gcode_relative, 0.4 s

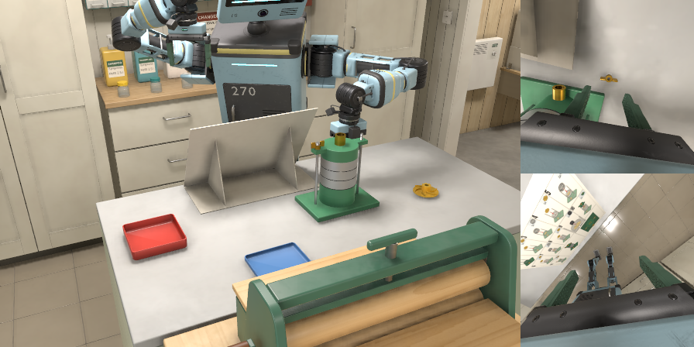R 402 -160 398, 0 0 -100, 0 -100 0, 110. L 398 355 97, 1 0 -100, -57 82 -1, 58. Base. Camera 1927 348 794, -88 -16 -45, -18 98 -2

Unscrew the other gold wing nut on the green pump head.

T2 G91 G1 X20.3 Y-9.3 Z85.4
